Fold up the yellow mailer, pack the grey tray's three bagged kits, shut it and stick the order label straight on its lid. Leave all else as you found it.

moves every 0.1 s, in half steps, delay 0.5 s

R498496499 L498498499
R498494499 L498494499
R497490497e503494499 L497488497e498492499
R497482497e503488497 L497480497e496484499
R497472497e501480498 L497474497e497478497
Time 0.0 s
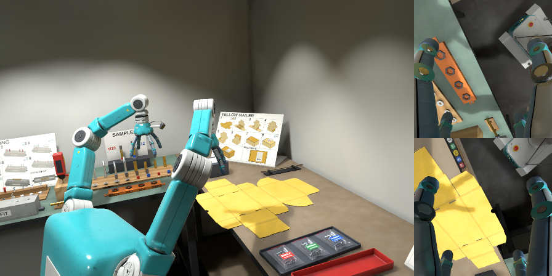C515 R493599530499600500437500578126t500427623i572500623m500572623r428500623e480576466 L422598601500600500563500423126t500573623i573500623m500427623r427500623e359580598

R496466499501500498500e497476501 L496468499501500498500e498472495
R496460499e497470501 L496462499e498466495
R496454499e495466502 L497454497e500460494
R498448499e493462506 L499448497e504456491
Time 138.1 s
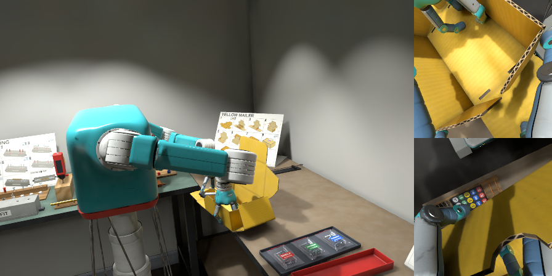C515 R506654532501600500580499560043t500470623i527500622m500526622r469500622e513577465 L501641570524579443408500461126t500584617i597500607m500419618r414500615e437598651

L500500496
Rr498500502 L500506496501502498500
Rt500501500 L500512496
Ri504500502 L500514496r500500501
L499514497r501500502
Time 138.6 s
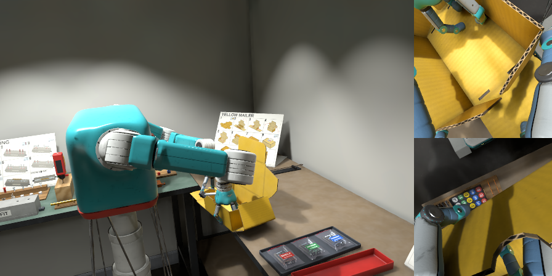C515 R506655532501600500580499560044t500470623i528500621m500527621r469500621e513577465 L501641570523579443408499461126t500584617i597500607m500419618r414500615e437598651

L499514497r502500502
Lr501500501
hold
Lr498500498
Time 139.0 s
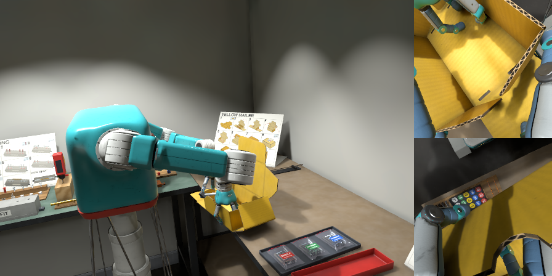C515 R506655532501600501580499560044t500470623i528500621m500527621r469500621e513577465 L501642569524579444408501461126t500584617i597500607m500419618r414500615e437598651

R495518496
R495520496
R495522496m500504502
hold
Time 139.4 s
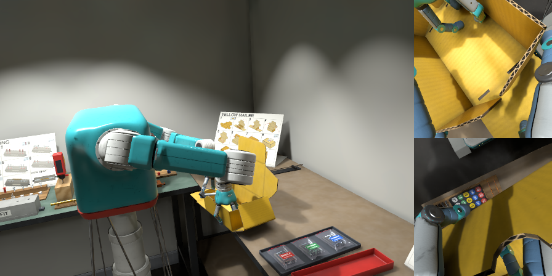C515 R506655532501600501580499560044t500470623i528500621m500527621r469500621e513577465 L501642569524580445408501461126t500584617i597500607m500419618r414500617e438598651

hold
L498508495496500500500
L497502492496498500500
L494502489496494500500r499500500
L493502484496490500500
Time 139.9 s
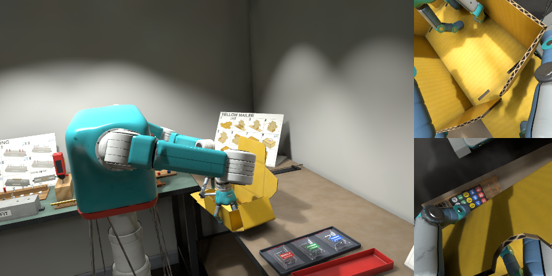C515 R506655532501600501580498560044t500470623i528500621m500527621r469500621e513577465 L501642569524580445408501461126t500584617i597500607m500419618r414500616e438598651

L494508487496492500500r502500501
L496512490r504500502
L495514491497498501500r504500502
Lr507500503
hold
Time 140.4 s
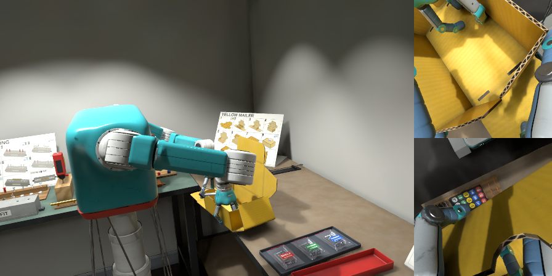C515 R506655532501600501580499560044t500470623i528500621m500527621r469500621e513577465 L501642569526580446410501457126t500585617i597500607m500420618r412500615e437599650

hold
L497512492
L498516488
L500518485
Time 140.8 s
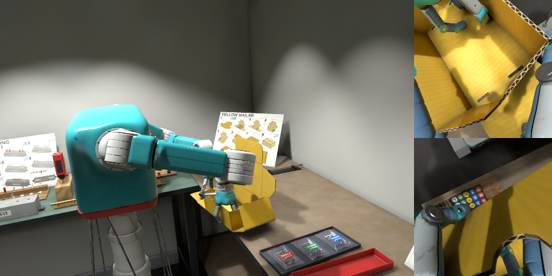C515 R506655532501600501580499560044t500470623i528500621m500527621r469500621e513577465 L501642568528580447411502455126t500585616i597500607m500419618r412500614e437599650

L499520482493498501500
L500520478r503500503
L499520480491498501500r506500505
Lr506500505
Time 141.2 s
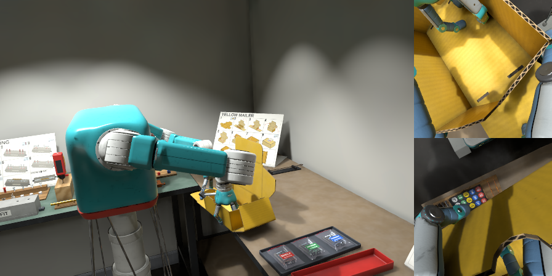C515 R506655532501600501580499560044t500470623i528500621m500527621r469500621e513577465 L501642568528580448411502455126t500585616i597500607m500419618r412500613e438600650

L499520480
Lr506500505
R503500499500500500500
R499500497499500502500
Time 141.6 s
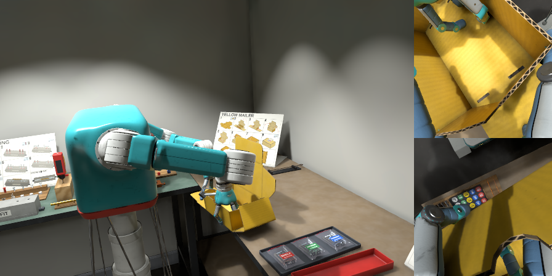C515 R506655532501600501580498560044t500470623i527500621m500527621r469500621e513577465 L501642568528581449411502455126t500587615i597500607m500418617r411500613e438600649

R496500499500500504500 L500518485r503500502
R493488497
R493472497499500502500m500501500 L496516488r502500501
R493454495t500496500i503500500m500504500r499500500
R491450494t500493500i506500500m500506500r496500500
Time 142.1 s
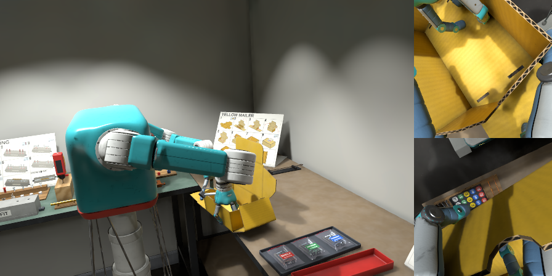C515 R506654532501600500580499560046t500470623i529500622m500529623r467500623e513577465 L501642567528582449411502454126t500586616i597500607m500418617r412500615e439600648

R493466495i505500500m500506500 Lr503500501
hold
hold
R502496501 L496518494
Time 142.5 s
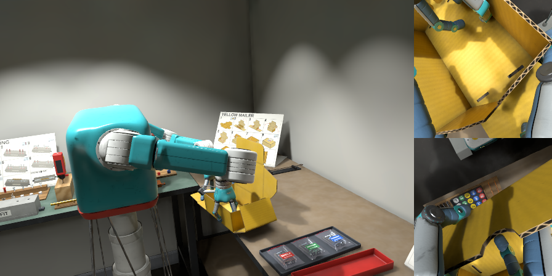C515 R504649532500600500580500560048t500470623i532500623m500531623r467500623e514574464 L501642566528581449411501454126t500586616i597500607m500419618r412500614e439600648

R503496503
hold
R502498501
R502498501
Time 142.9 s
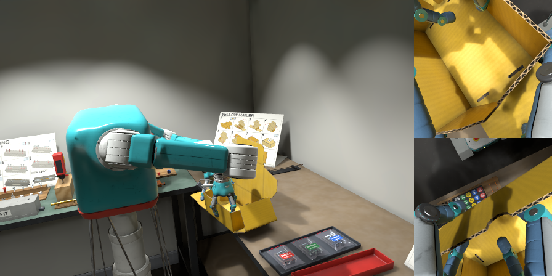C515 R503645531500600500580500560060t500464623i536500623m500537623r463500623e514572463 L501642566528581448411501454126t500586616i597500607m500419618r412500613e439600648

hold
R500492500t500496500i504500500m500504500r496500500
R498456499t500487500i513500500m500512500r488500500
R500420496500498500500t500480500i520500500m500520500r480500500
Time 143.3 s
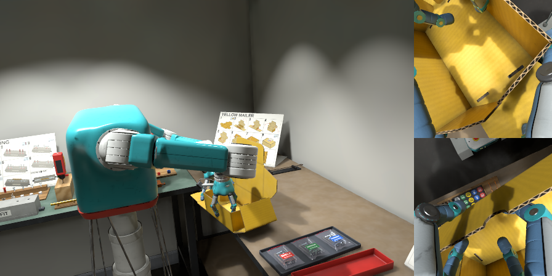C515 R504644531500600500580500560060t500464623i537500623m500537623r463500623e514572463 L501642566528581448411501454126t500586616i597500607m500419618r412500613e439600648

R508416480506492502500t500476500i525500500m500525500r475500500
R517434464511484504500t500475500i525500500m500525500r474500500
R523450449517478505500t500484499m500517499
R526460441519472506500t500492499r492500499
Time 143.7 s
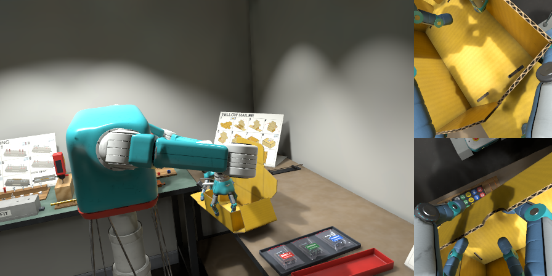C515 R504641532500600500580500560069t500459623i541500623m500541623r459500623e515570463 L501642566528581448411501454126t500586616i597500607m500419618r412500613e439600648

R528470442520470508500
R531478445520472508500
R532486453525476508500
R534494458527480507500t500501500
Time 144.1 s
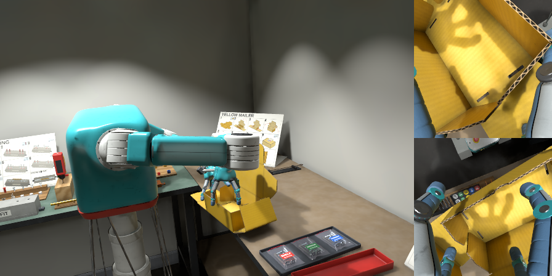C515 R507626525497600508573496568126t500429624i570500624m500570624r429500624e514561450 L501642566528581448411501454126t500586616i597500607m500419618r412500613e439600648

R536502463529482507500
R537508467531484508500
R535512471534484507500e471522458
R537514472534484507500e475524466
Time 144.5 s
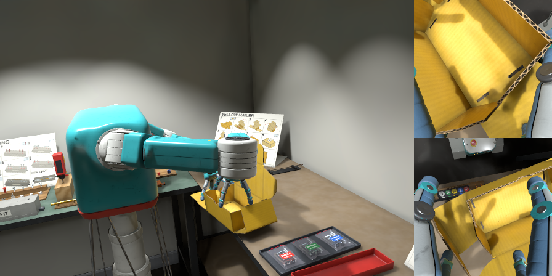C515 R513621514489597523558487580126t500427623i572500623m500572623r428500623e509560431 L501642566528581448411501454126t500586616i597500607m500419618r412500613e439600648

R538516474534484507500
R538518476532486506500
R535524482532486506500
R532534489534488507500
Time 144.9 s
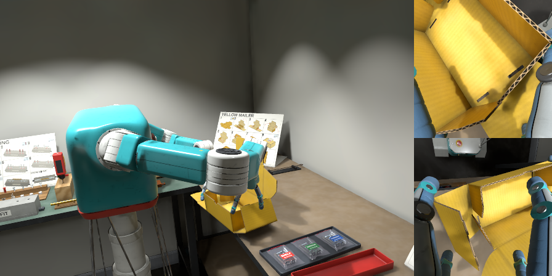C515 R521622506479587545548469582126t500428623i572500623m500572623r428500623e502564419 L501642566528581448411501454126t500586616i597500607m500419618r412500613e439600648

R525554508534492512500
R517566522532496513500
R508546518519500507500
R501514507506502502500
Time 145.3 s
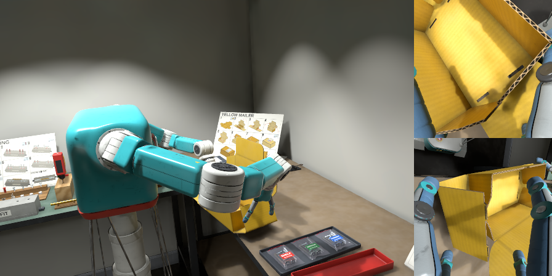C515 R528626502470574560543454578126t500428623i572500623m500572623r428500623e499572416 L501642566528581448411501454126t500586616i597500607m500419618r412500613e439600648

R500498500
R500498500500500500500
hold
R500498500502500501500
